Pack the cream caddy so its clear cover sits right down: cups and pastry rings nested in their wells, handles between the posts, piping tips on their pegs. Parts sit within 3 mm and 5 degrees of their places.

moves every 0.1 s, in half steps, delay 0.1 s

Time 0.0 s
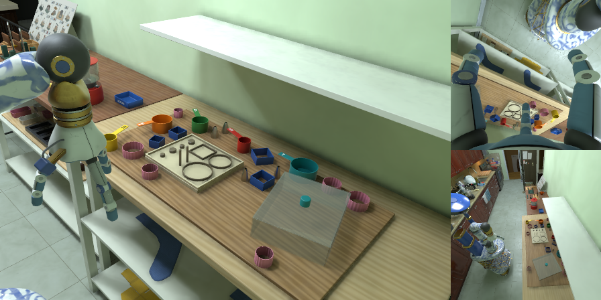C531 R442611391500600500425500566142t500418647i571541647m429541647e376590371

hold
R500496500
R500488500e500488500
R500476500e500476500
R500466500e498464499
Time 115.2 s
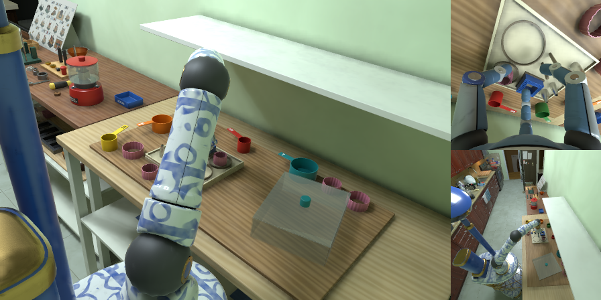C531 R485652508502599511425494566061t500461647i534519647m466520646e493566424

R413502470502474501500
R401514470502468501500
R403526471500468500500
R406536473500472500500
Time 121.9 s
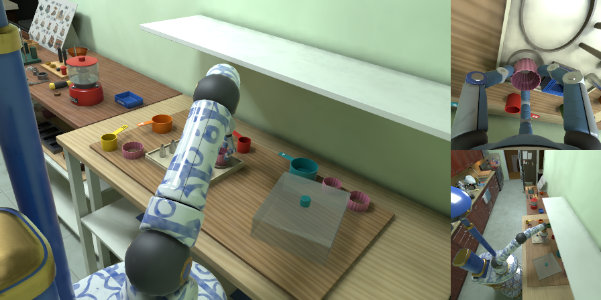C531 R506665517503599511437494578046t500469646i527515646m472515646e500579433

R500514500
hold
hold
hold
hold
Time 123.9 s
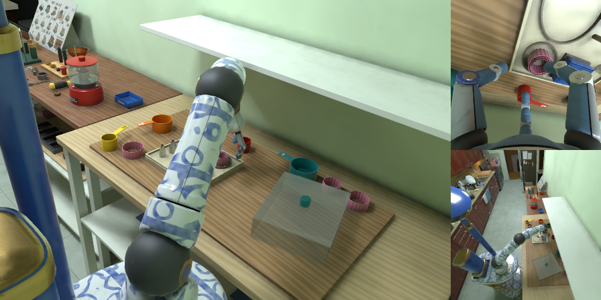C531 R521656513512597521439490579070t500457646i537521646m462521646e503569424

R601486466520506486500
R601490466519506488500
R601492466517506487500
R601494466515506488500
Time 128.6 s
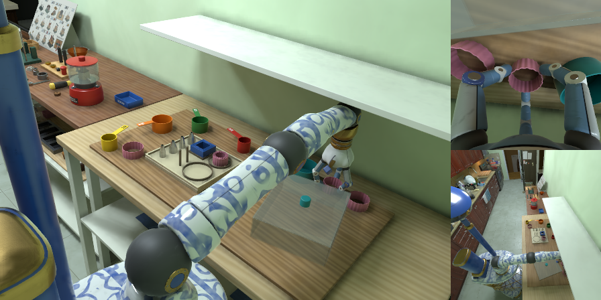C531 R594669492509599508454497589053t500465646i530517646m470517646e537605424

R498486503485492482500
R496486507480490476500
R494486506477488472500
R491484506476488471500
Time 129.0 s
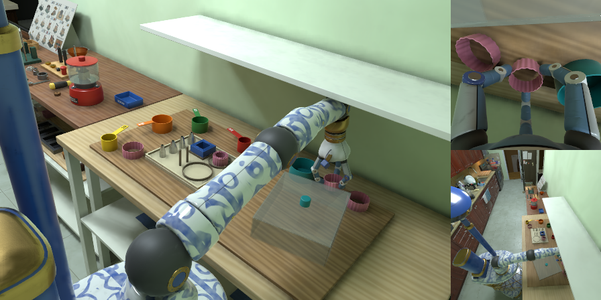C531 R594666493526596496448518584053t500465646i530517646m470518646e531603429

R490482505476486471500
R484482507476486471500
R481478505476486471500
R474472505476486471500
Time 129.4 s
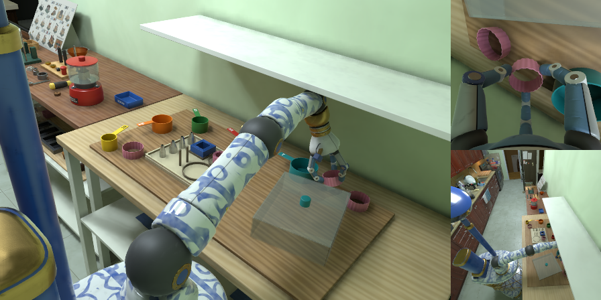C531 R592662494544589484447539575053t500465646i530517646m470518646e523600434

R468470506476484471500
R459468510476484474500
R449466511479482477500
R441470513480482483500
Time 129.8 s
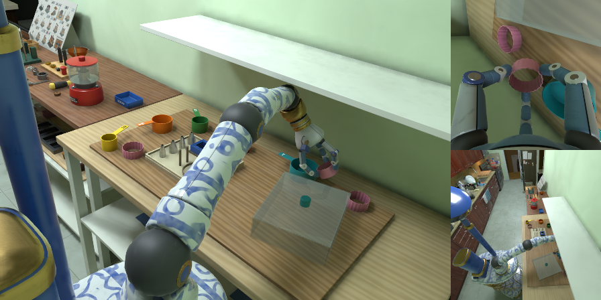C531 R583654496563574477448562558053t500465646i530517646m470518646e512593437

R437474515484482488500
R430486523488484497500
R422498527493484507500
R412508533498484515500
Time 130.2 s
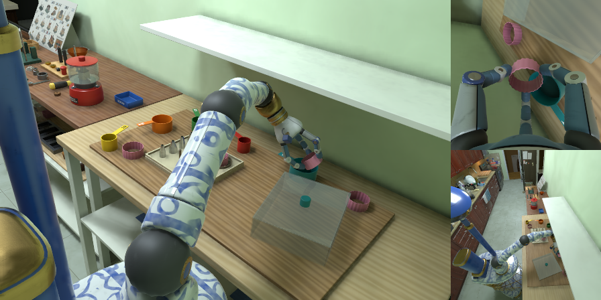C531 R570652500567572479443567548053t500465646i530517646m470518646e502588438

R405518536504484524500
R407522537510486530500
R414524534515488533500
R418522527520492533500m509494497
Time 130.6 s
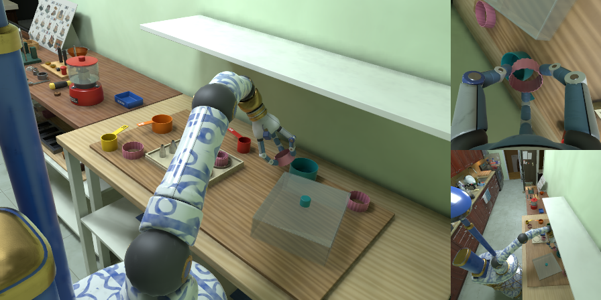C531 R548657508552585492425549544053t500465646i530517646m470518646e499585437

R421516522525498532500
R424506517525506532500
R424494512526512530500
R425484511524516529500
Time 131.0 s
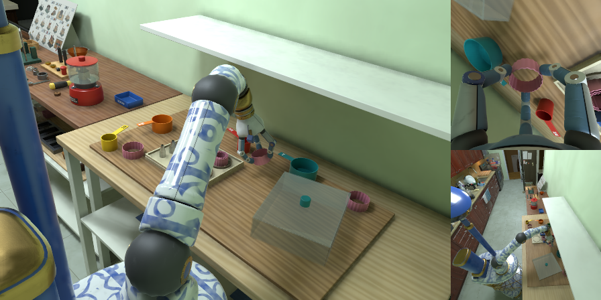C531 R533659512535594505420527553053t500465646i530517646m469517646e499577432

R424476510520522529500
R422476513514524530500
R421482515509526531500
R426492513504524528500
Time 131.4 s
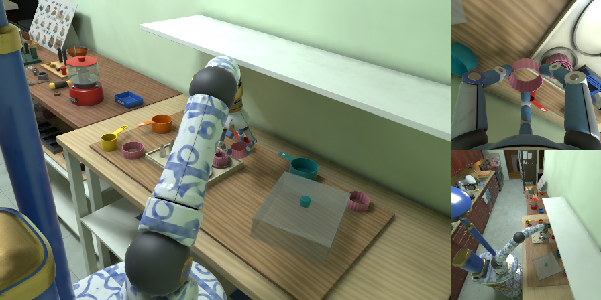C531 R514654515515598512428502570053t500465646i530517646m469517646e498573429

R436504512501520522500
R454512509499514516500
R475516506
R492514502500502504500i491494497
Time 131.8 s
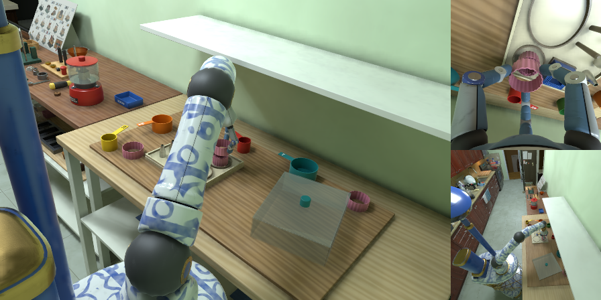C531 R506657517506599511434496575053t500465646i530517646m469517646e497576431

hold
hold
hold
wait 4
R501502503
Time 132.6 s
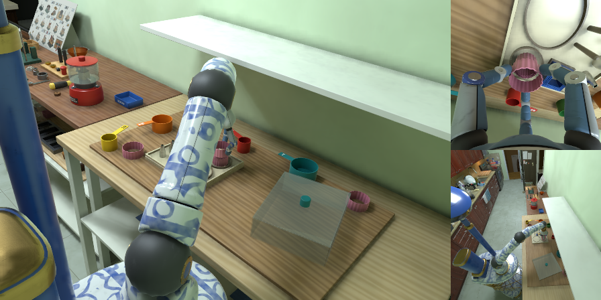C531 R506657517506599511434496575053t500465646i530517646m469517646e498576431

R501506506497498501500
R502508504
R500508500
R500508500
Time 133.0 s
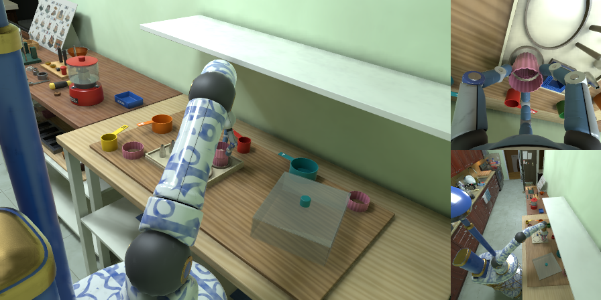C531 R506659517505599509434497575053t500465646i530517646m469517646e498578433

R500510500
R500518500
R500522500
R499526502
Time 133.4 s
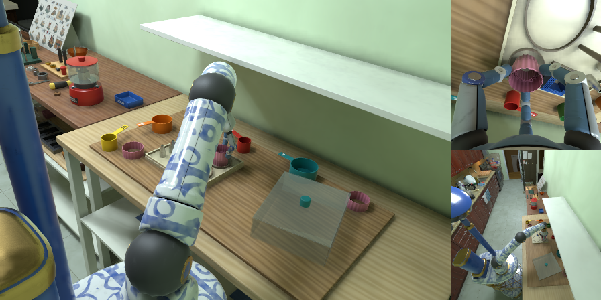C531 R506663518505599509434497575053t500465646i530517646m469517646e498579433

R500526500
R500520500
R500512500
R500506500
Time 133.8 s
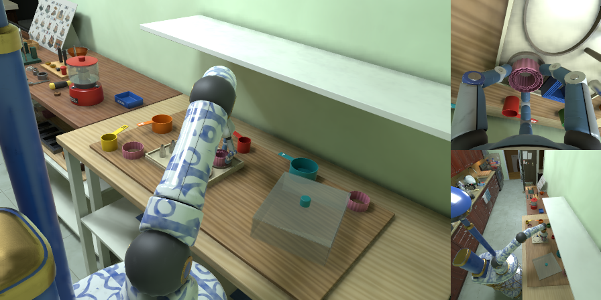C531 R506667518505599509434496575053t500465646i530517646m469517646e498580434

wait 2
Rt500506498i493495498m507496498
R500502500t500502500i498498500m503499500
Rt500499500i501500500m499500500
Rt500499500i501501500m499501500
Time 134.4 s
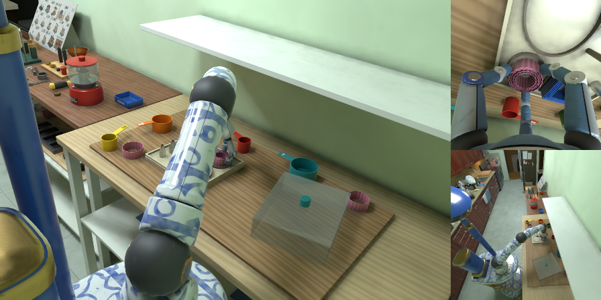C531 R506667518505599509434496575054t500464646i530517646m469518646e498580434

Rt500498500i501501500m498501500
R500498500t500498500i502501500m498501500
R500488500t500495500i505503500m495503500
R501476498t500491500i508505500m493504500
R502466497i507505500m493504500
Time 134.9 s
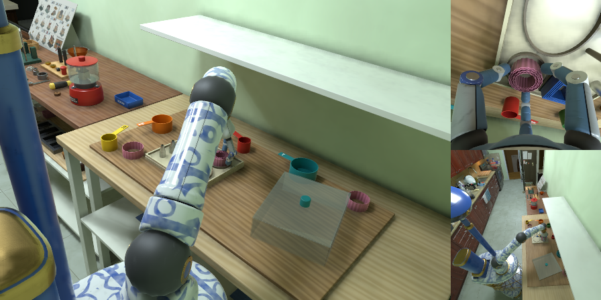C531 R506666518505599509434497575064t500460646i534519646m465520646e498580434

R507460497501502498500
R524464491505502496500t500498500
R545472483509504494500e517466468
R569476472513506489500e524458456
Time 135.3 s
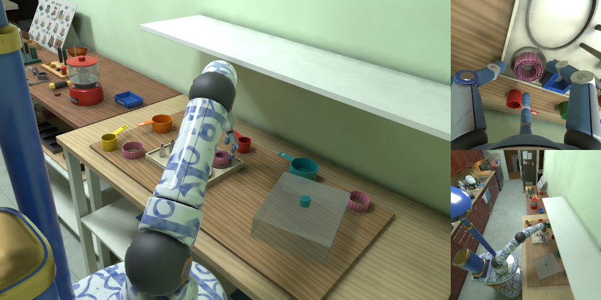C531 R511658516508599513435496576077t500454646i540523646m460523646e499575430

R586478466517506487500i501500500e521454450
R596480463517506487500
R598484462517508487500
R598488462516508486500
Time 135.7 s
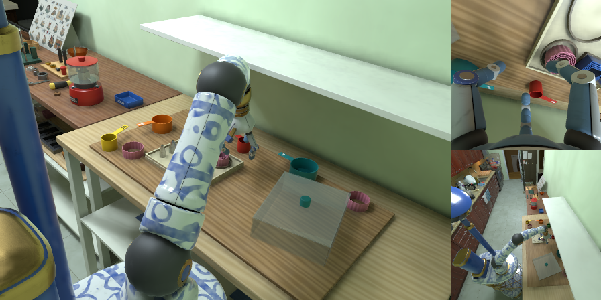C531 R528654510516596523438492578077t500453646i540523646m459523646e504566419

R598490462516508486500
R600492463516506486500
R600494463515506488500
R602496464515506488500
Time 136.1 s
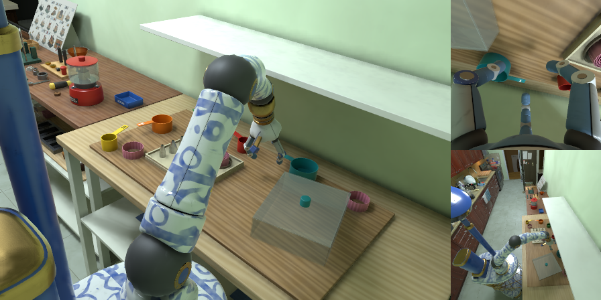C531 R549652502527591532441489580077t500453646i540523646m459523646e508562412

R602498464512506488500
R602500464511506490500
R600504463510506492500
R600508463509506494500
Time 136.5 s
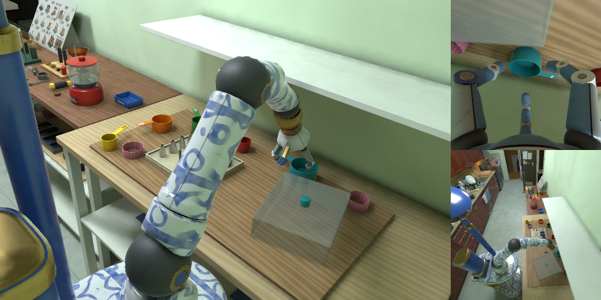C531 R570652495535586539443486581077t500453646i540523646m459523646e515562407

R600510463507508497500
R600514463504510500500
R598520459502514504500
R590524457501518510500
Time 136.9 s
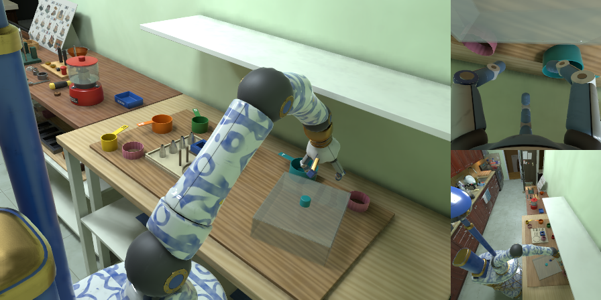C531 R594655486538584539449483585077t500453646i540523646m459523646e525567404

R581528456499522516500
R566526458498520518500
R548522464498518515500
R531514472498512508500
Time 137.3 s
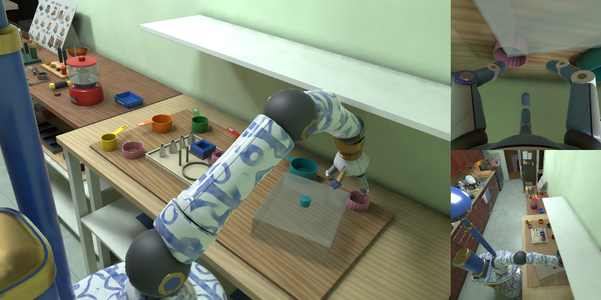C531 R607660478533588534462479590077t500453646i540523646m459523646e535574402

R520510482
hold
R504500498500500500500
hold
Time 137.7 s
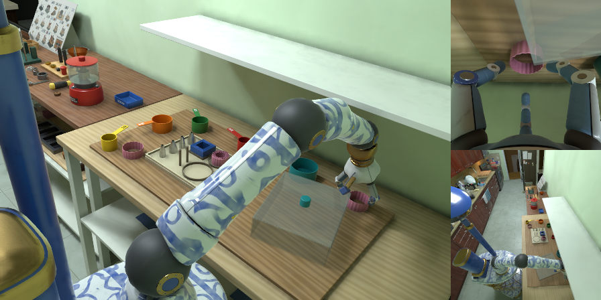C531 R610662475533589532466479592077t500453646i540523646m459523646e537576401

hold
hold
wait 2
R498506499499502502500
R496512495499502506500
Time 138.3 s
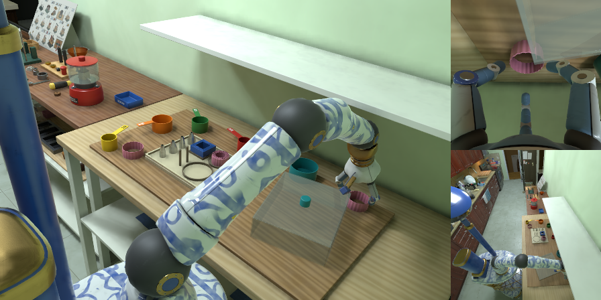C531 R610662475532589531467480592077t500453646i540523646m459523646e537576402

R496520495494504513500
R498526496490506517500
R501532503483502520500
R504532505479498522500
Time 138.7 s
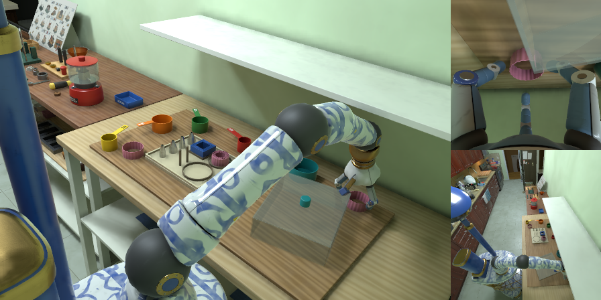C531 R609667474525593526471482594077t500453646i540523646m459523646e540583405

R507522504477496521500
R504512505480494518500
R501502503484496511500
R500500500491498506500
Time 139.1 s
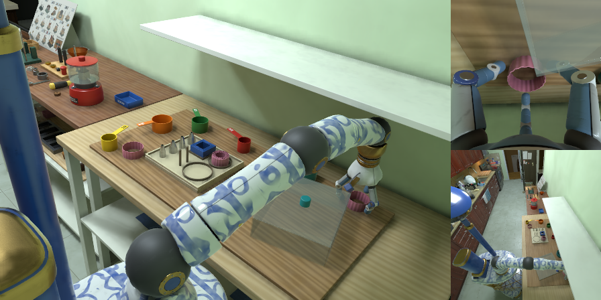C531 R610671475510599512470492595077t500453646i540523646m459523646e544599413

hold
R500498500499500502500
hold
hold
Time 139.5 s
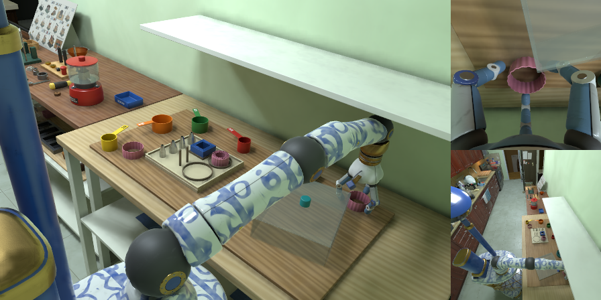C531 R610671474508599509470494595077t500453646i540523646m459523646e545603414

Rt500503500i497499500m502499500
Rt500508500i493496500m507496500
Rt500512500i490494500m510494500
Rt500502500i498499500m502499500
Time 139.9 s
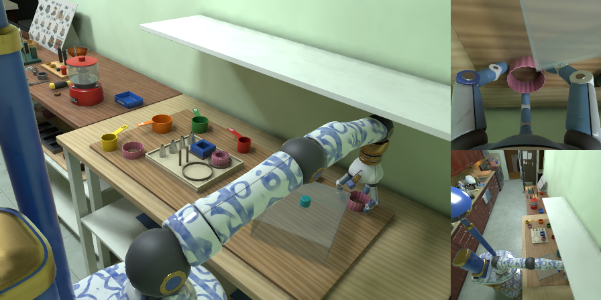C531 R610671475508599509470494595062t500462647i534520647m466519646e545603414

Rt500505499i493496499m506497499
Rt500507498i489494497m510495498
Rt500509498i488493497m511494497
R500492500
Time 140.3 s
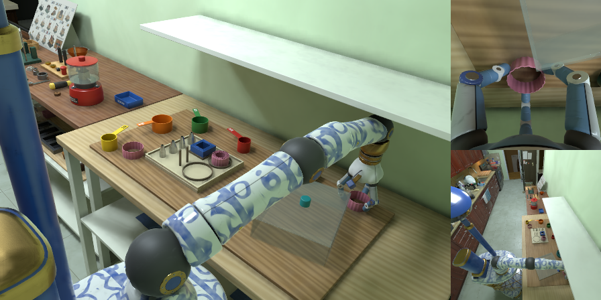C531 R610670475508599509470494595060t500462646i533519646m467519646e545602414

R499484502503498502500
R497482505512492507500m510495498
R495486509522486514500
R494488510527484517500
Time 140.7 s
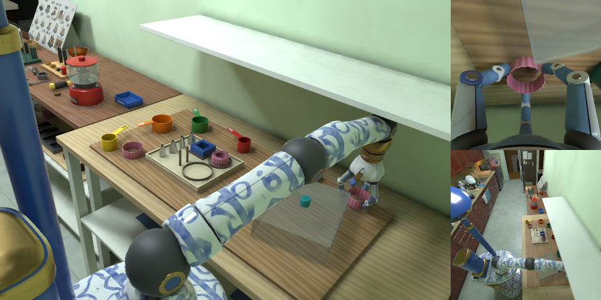C531 R609668476503598517466485593060t500462646i533519646m467519646e546602412

R491488511529482518500
R487486513530480516500
R484484511532480513500
R479482511531480510500
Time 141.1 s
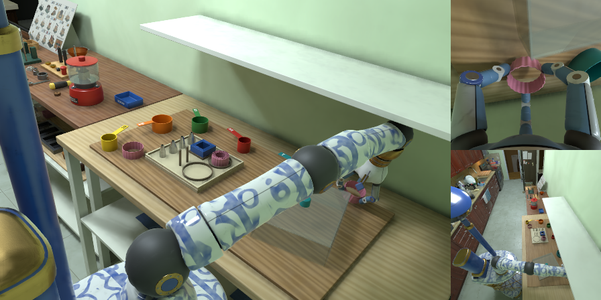C531 R606665479488592537456462582060t500462646i533519646m467519646e550602405

R476480513532478505500
R470476514532478501500
R464474513532478498500
R457470513531476496500
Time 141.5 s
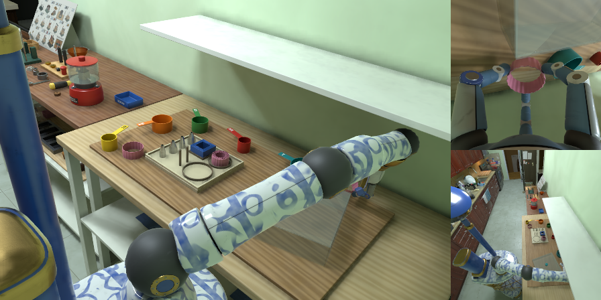C531 R600660482480582554445445563060t500462646i533519646m467519646e553596395

R450470516531476491500
R445468518530476486500
R437466518527476483500
R427468523524476480500
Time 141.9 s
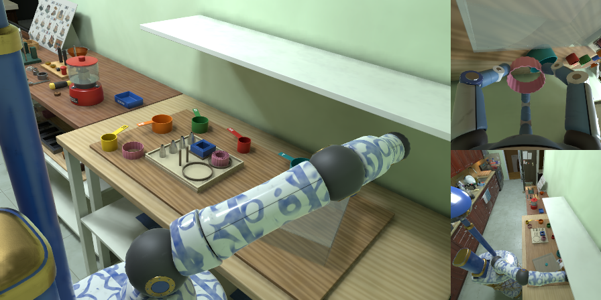C531 R586653487476571567429441537060t500462646i533519646m467519646e552588385

R417468529522476476500
R406470531514478473500
R398474536507482474500
R393482540497488477500
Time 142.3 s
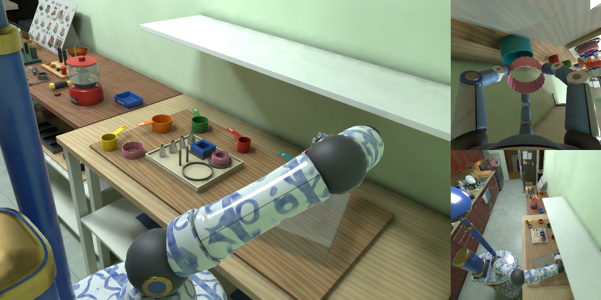C531 R567647494480569570414453521060t500462646i533519646m467519646e547579381

R391490541488494481500
R391498541478502486500
R391502541470508491500
R398504540468512495500
